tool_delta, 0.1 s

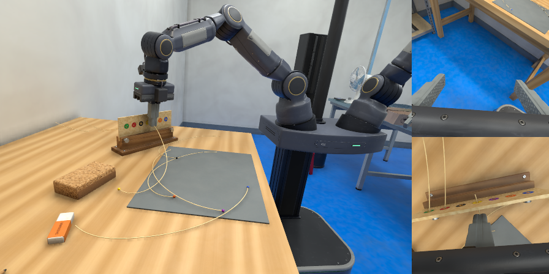R -151 191 701, -7 99 8, 72 0 69, 0. L 650 139 628, -69 60 -39, -55 -10 83, 110. Camera 1077, 2 31 95, 100 -7 0

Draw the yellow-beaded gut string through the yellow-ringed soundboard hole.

R507499501 L500500500500500500500
